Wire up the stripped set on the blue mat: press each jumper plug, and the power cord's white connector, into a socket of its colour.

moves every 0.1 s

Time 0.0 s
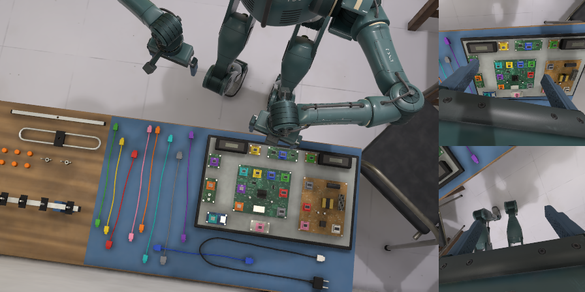C578 R464799370500600500408500540110e415755425 L532800316500600500591500460110e607756327

hold
B504501503
B514504510
B527509520
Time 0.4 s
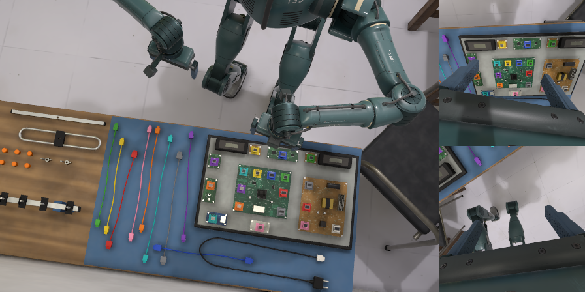C578 R465799367500600499408500539110e415755421 L533800315500600500592500460110e608756325

B541513530
B551517537
B558519542
B560521545
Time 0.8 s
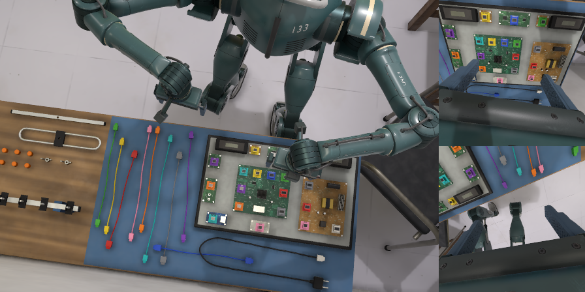C578 R472799334500600500404500528110e415755388 L546800290500600500596500471110e617756312

B560521545
B556519541
B548516535
B538512528
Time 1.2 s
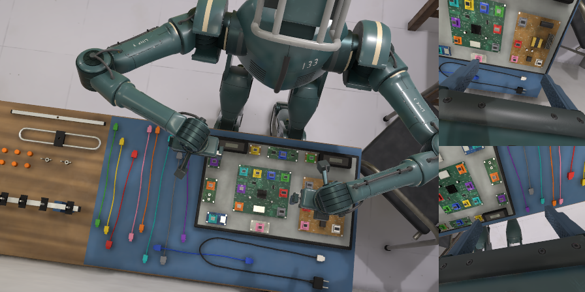C578 R482799303500600500401500517110e421755348 L561801267500600500598501483110e629756297

B525508519
hold
hold
hold
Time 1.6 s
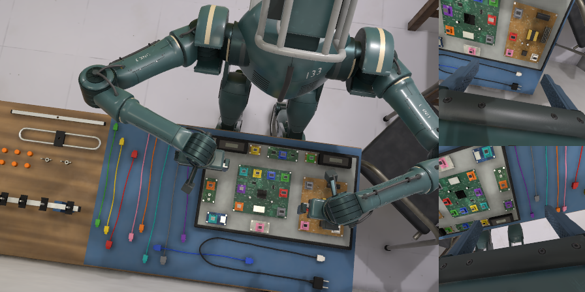C578 R485799297500600500401500515110e423755337 L564800264500600500599501485110e633756293

hold
hold
hold
hold
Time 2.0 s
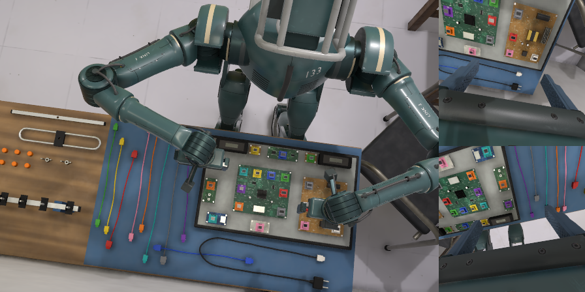C578 R485799297500600500401500515110e423755338 L564800264500600500599500485110e633756293

R495491496498500500460
R489484490496500501460
R478487480492500501460
R468499472490500501460
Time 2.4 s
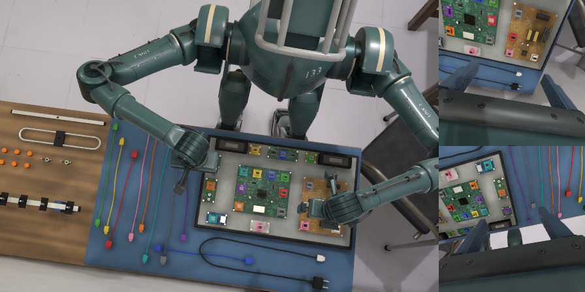C578 R480795293499600494401500514090e422754340 L564800263500600500599500485110e633756293

R462511467487500502460
R461521466485500503460
R462527466484500503460
R462530467483500503462
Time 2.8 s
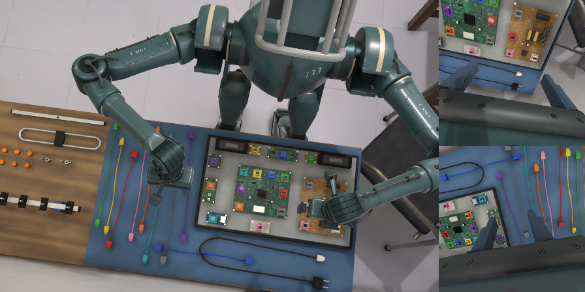C578 R465802279497597475401500514054e416761347 L564800263500600500599500485110e633756293

R464532470483499503500
R466534472483499503500e490516522
R467537473482500503500
R468538474482500502500
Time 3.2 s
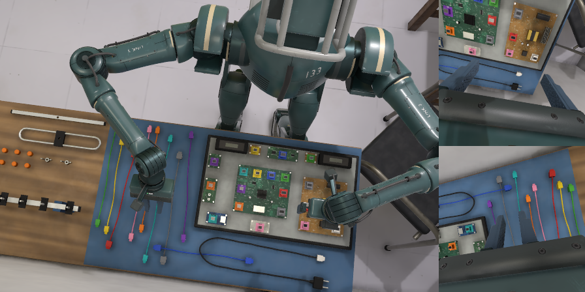C578 R449817266493586449401500514025e412768355 L564800263500600500599500485110e633756293

R470540477484500502500
R472539479485500502500
R476538482487500502500
R481535485490499502500
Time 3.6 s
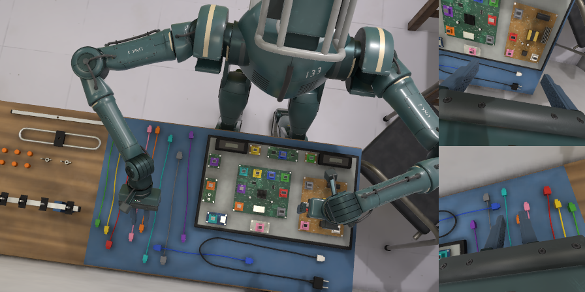C578 R437833257491574434401500514025e411775359 L564800263500600500599500485110e633756293

R487532490493499501500
R493526495496500500500
R498515498498500500500
R500505499
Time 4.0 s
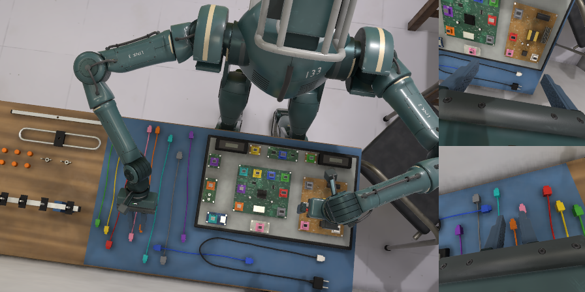C578 R435842255491571430401500513025e411779358 L564800263500600500599500485110e633756293

hold
hold
R502507500499501500500
R503515499
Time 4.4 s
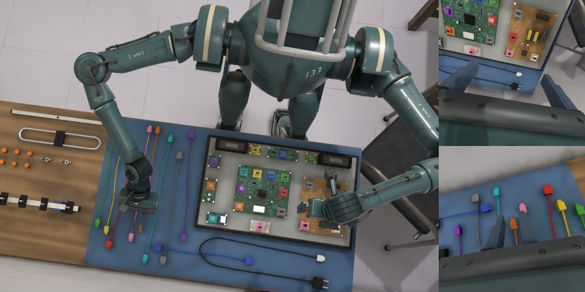C578 R435844255490570430401500514025e411779358 L564800263500600500599500485110e633756293

R503520499
R501519499
R500517500
R501514500e502501494
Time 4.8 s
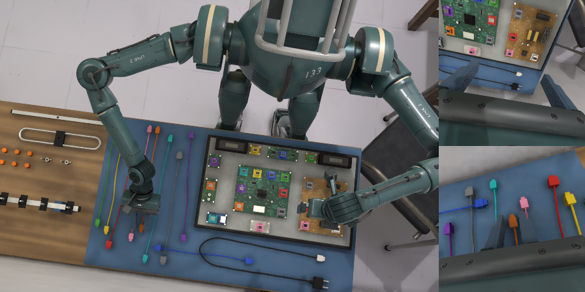C578 R436851255490570429401500514025e412782356 L564800263500600500599500485110e633756293

R500511500e501501497
R499508500e501503498
R500506501e501503498
hold
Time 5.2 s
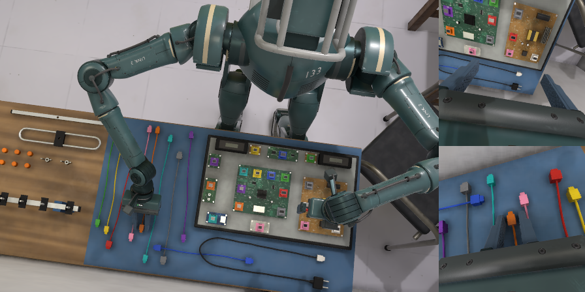C578 R436854255490570430401500514025e413783355 L564800263500600500599500485110e633756293

hold
R500500500500500500475
hold
hold
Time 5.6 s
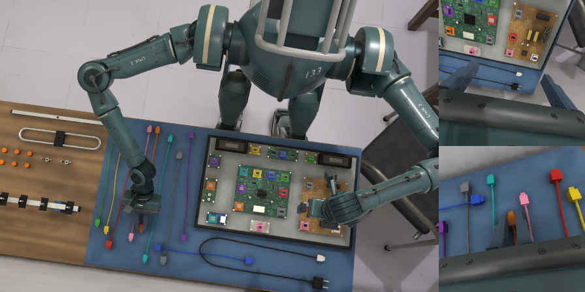C578 R436854255490570430401500514014e413783354 L564800263500600500599500485110e633756293

hold
hold
hold
R501488501 L497490500500496502460
R502475502 L492480500501492504460
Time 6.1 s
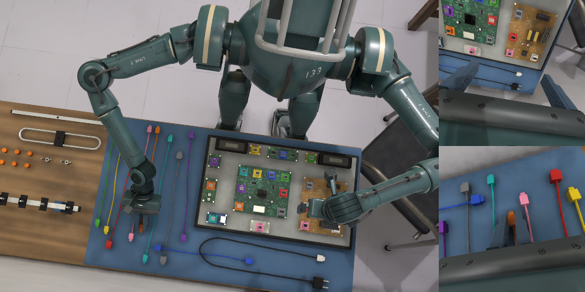C578 R436853255490570430401500514013e413783355 L564799263499600500599501487108e633756293

R505462506 L484475500501489506460
R509458511 L477478500502486507460
R515454516501500500500 L471482499503484508460
R519454520503500500500 L468487498503483508460
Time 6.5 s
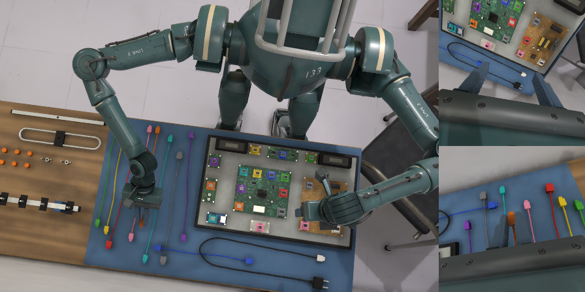C578 R440836259490570430401500514013e410777361 L555790263489599502599511506072e629753292

R520452519505500499500 L467493497503483508461
R519452516507500498500 L468498498504483508500e485498495
R517450512508500498500 L470503498505483509500e487501495
R517448509508500499500 L471505497505483509500e490504496
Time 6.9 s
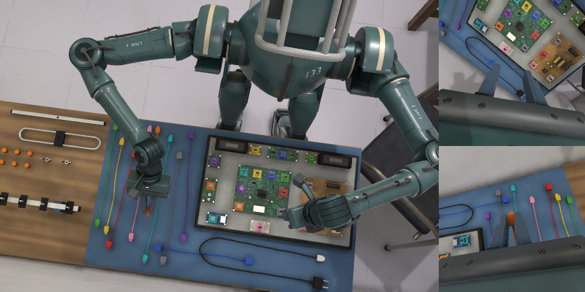C578 R446818266491575435401500514013e410772363 L543788263479598503594520528041e622752290

R516447505506500499500 L472507497506484508500
R516447501e505480485 L473507497506484508500
R516447497499500500500 L473508497506484508500
R518447493496500500500 L474509497507484508500
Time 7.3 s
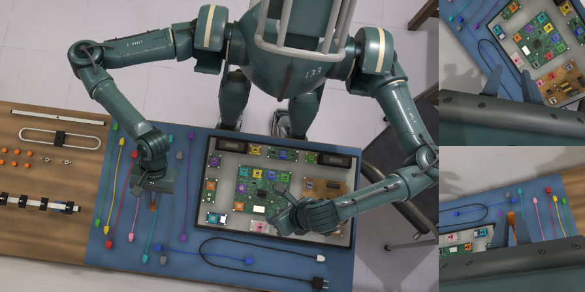C578 R454794267491579439401500514013e412764357 L530791261465593505580527554033e618755288

R521449489494500500500 L474510498508484508500
R524451484492501501500 L473509498508484508500
R529456479492500501500 L473509498508485508500
R531461475494500501500 L473510498509485508500
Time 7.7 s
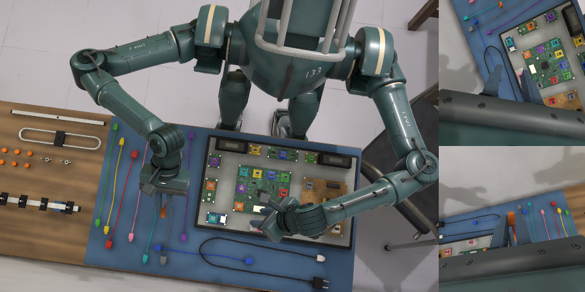C578 R463774261490573432401500514013e417757347 L519795260454588507562527573033e613759286

R531467473496500500500e524476468 L474512499510485507500
R529472474 L474513500510485507500
R524476479 L474516501510485507500e490510497
R518479485 L474519502511486507500e492512498
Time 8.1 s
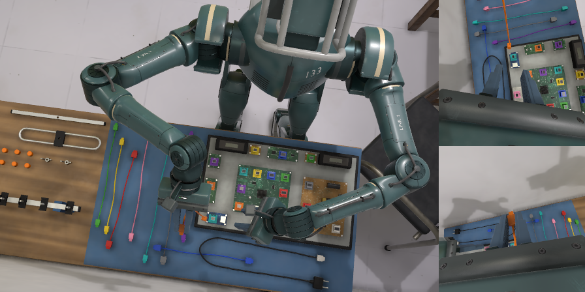C578 R475761251490571430401501514013e427748335 L508801260443582508542520588033e609764284

R510483491 L474521502511486507500
R504486496 L474523503511487507500
R501492499 L475524503511488506500
L477523503510490505500
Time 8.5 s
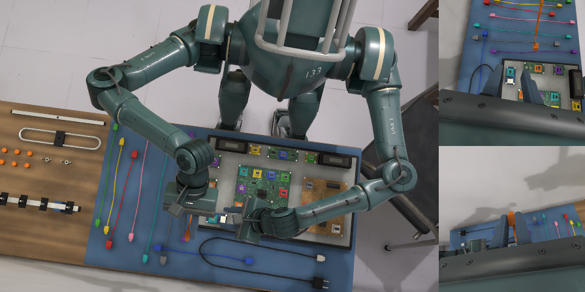C578 R478755248490570430401501514013e431745332 L497810261434575510523508597033e604771283

L479520503508492504500
L482518502505494503500
L489510501502497502500
L496504501
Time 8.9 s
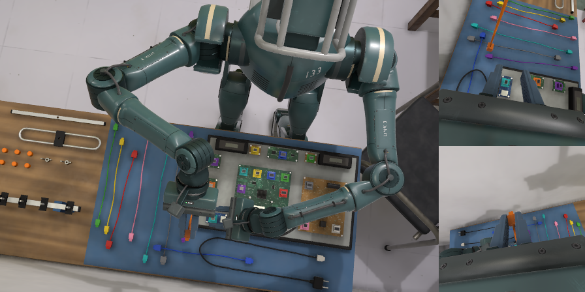C578 R478755248490570430401501514013e431745332 L490817263430571510515500599033e599777283

hold
L501500500500500500500
hold
hold
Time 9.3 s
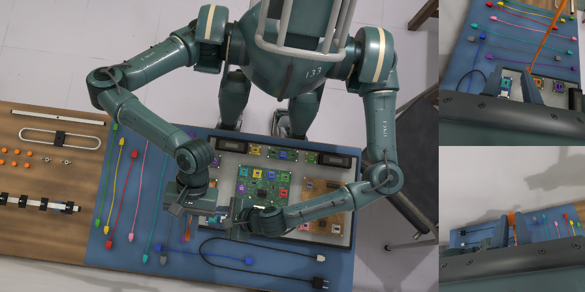C578 R478756248490570430401501514013e431745332 L490817263430571510514500599033e600777283

hold
hold
hold
hold
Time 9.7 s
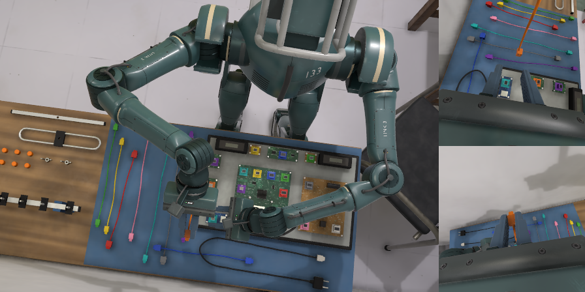C578 R478756248490570430401501514013e431745332 L490817263430571510514500599033e600777283

hold
hold
hold
hold
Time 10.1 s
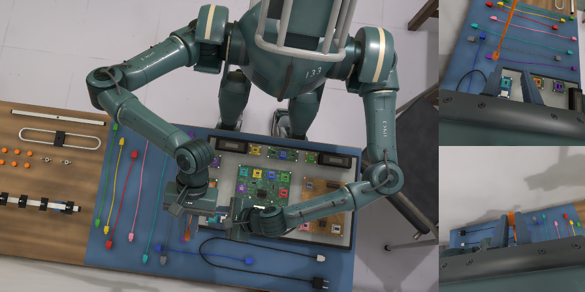C578 R478756248490570430401501514013e431745332 L490817263430571510514500599033e600777283

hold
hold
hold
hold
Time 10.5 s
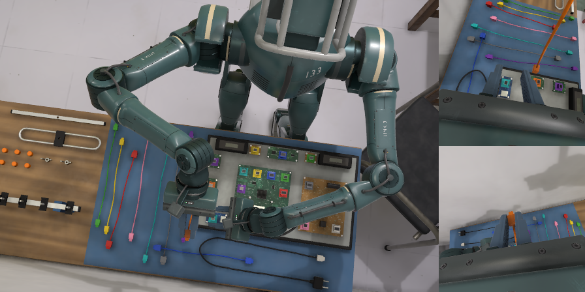C578 R478756248490570430401501514013e431745332 L490817263430571510514500599033e600777283

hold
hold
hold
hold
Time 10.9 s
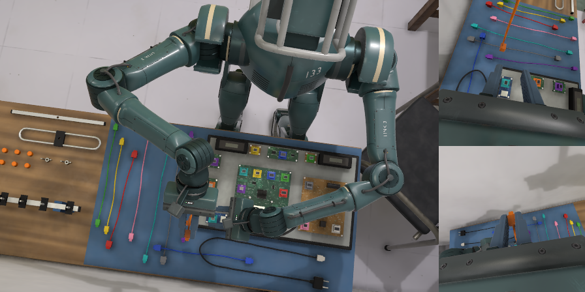C578 R478756248490570430401501514013e431745332 L490817263430571510514500599033e600777283

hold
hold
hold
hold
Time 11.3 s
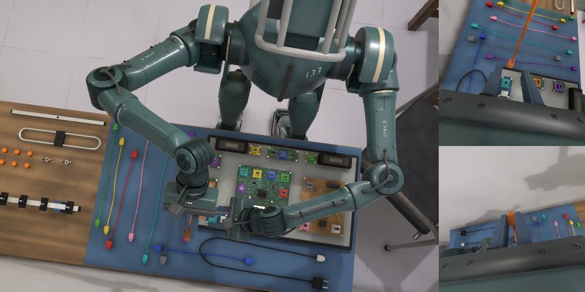C578 R478756248490570430401501514013e431745332 L490817263430571510514500599033e600777283

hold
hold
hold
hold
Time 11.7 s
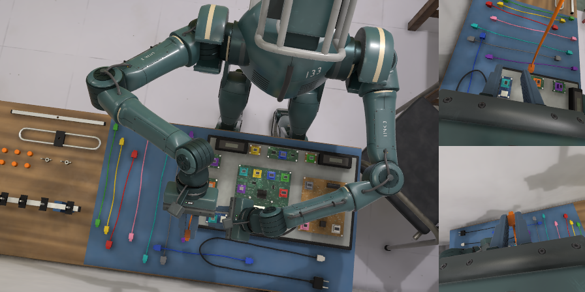C578 R478756248490570430401501514013e431745332 L490817263430571510514500599033e600777283

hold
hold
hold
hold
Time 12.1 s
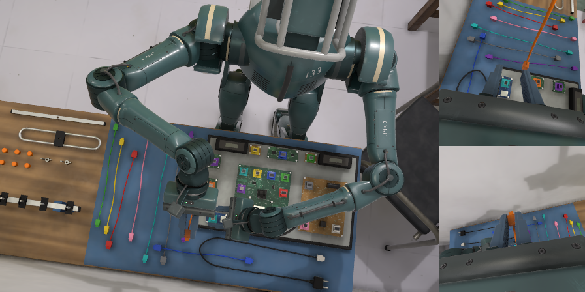C578 R478756248490570430401501514013e431745332 L490817263430571510514500599033e600777283

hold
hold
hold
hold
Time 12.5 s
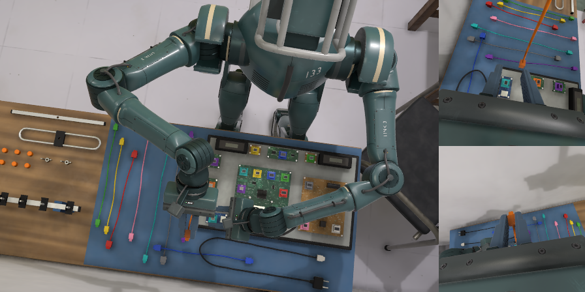C578 R478756248490570430401501514013e431745332 L490817263430571510514500599033e600777283

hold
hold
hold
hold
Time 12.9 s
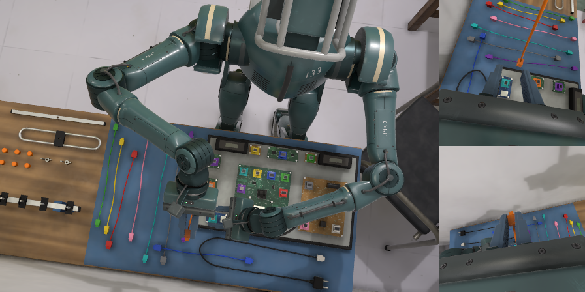C578 R478756248490570430401501514013e431745332 L490817263430571510514500599033e600777283

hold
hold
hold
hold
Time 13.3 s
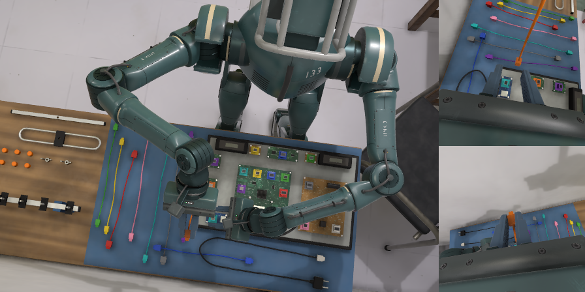C578 R478756248490570430401501514013e431745332 L490817263430571510514500599033e600777283

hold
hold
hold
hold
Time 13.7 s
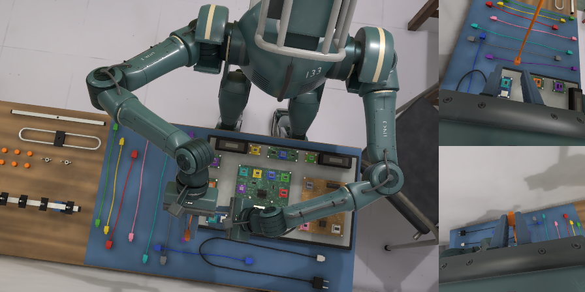C578 R478756248490570430401501514013e431745332 L490817263430571510514500599033e600777283

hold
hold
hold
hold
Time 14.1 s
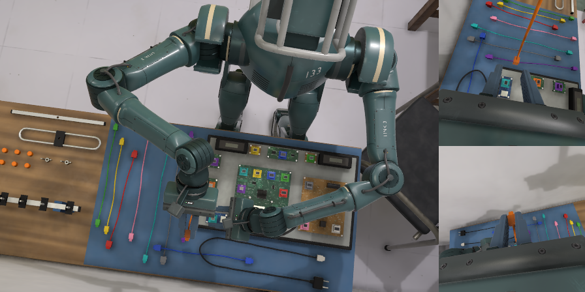C578 R478756248490570430401501514013e431745332 L490817263430571510514500599033e600777283

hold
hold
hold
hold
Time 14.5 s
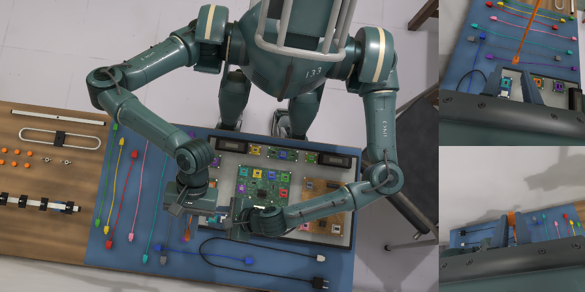C578 R478756248490570430401501514013e431745332 L490817263430571510514500599033e600777283

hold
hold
L495505504503501500500
L489511507505502501500
L485516508505502501500
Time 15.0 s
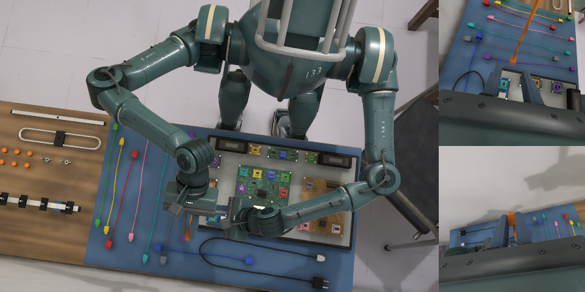C578 R478756249490570430401501514013e431745332 L488819264430570513516497599033e597779283

L484516506
L484515504
L486514503
L489512502
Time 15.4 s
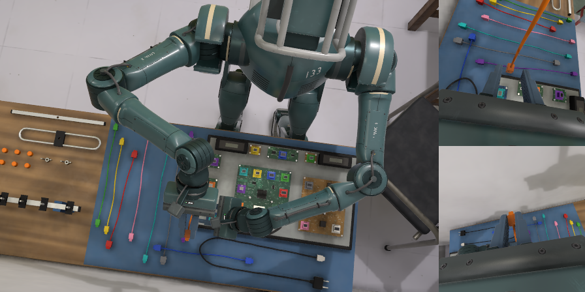C578 R478756248490570430401501514013e431745332 L482825266430569516517495598033e591783284

L492509502
L495504501
L498501500500500500500
hold
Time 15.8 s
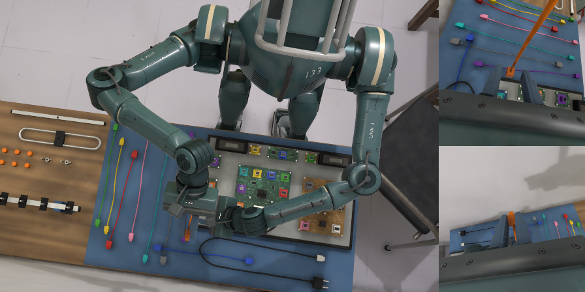C578 R478756248490570430401501514013e431745332 L479828266430569516517495598033e589785285

hold
L500500500500500500466
hold
hold
hold
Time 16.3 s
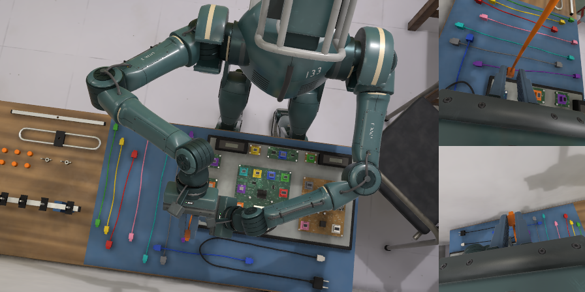C578 R478756248490570430401501514013e431745332 L479828266430569516517495598015e589785285

hold
hold
hold
hold
R503509501504500500500 L508498502e509494498
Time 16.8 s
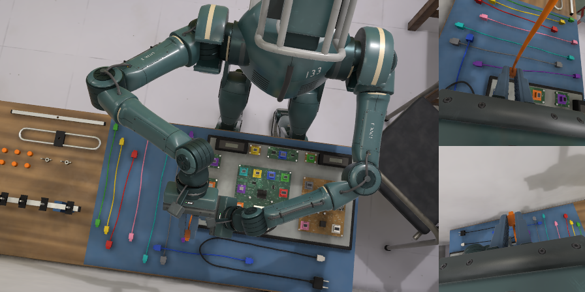C578 R478756249490571430401501514013e431745332 L480828267430569516517495598011e589785285

R507519503508500499500 L517496503
R510527505512500498500 L526495504499500502500
R510528507515500498500 L530497506500500503500
R509529508518500498500 L535499508500500504500
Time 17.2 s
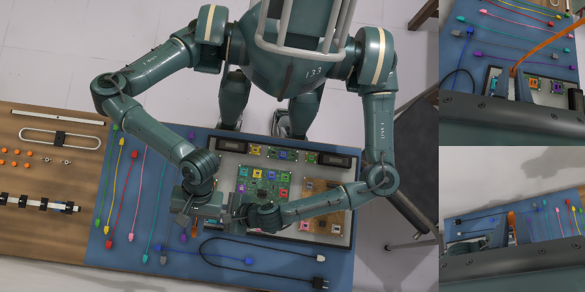C578 R481766251492582444401500515013e433746329 L491826269428567515516496599011e600783284

R510530508519500498500 L538503509499499503500
R511533507519500497500 L538508508498499501500
R512536506518500497500 L536513507498500498500e534498506
R512537505516500497500 L529516505498500497500
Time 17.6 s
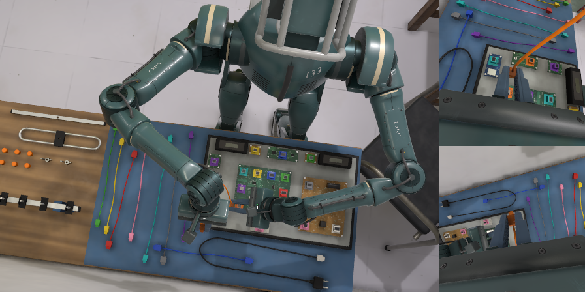C578 R486780254495595468401500515013e437749323 L506830272427567512515499599011e617784286

R512535505515500498500 L522518503
R511530505512500499500 L514520502
R509524503509500499500 L507518501
R505514502 L501511501
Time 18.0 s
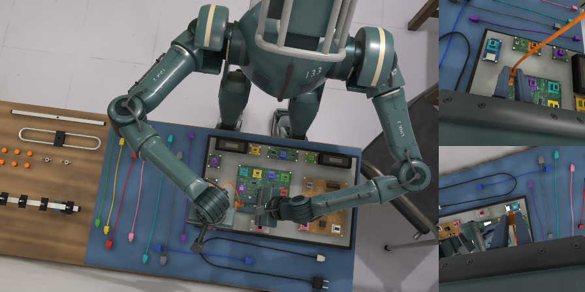C578 R490791255497598482401500515013e441754318 L511837272428568512515499599011e622787288

R502505501
hold
L500500500
L500501500
L500505500500500499500
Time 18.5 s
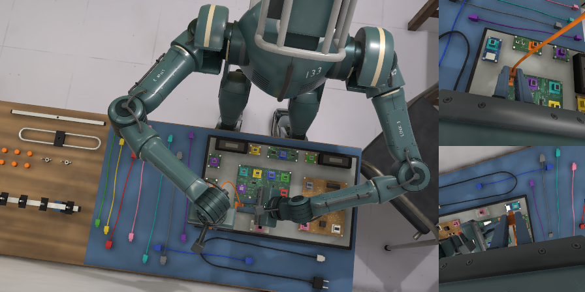C578 R490793255497599483401500515013e442754317 L511838272428568511515500599011e622787288

L500509500
L500510500
L501509499
L501508499
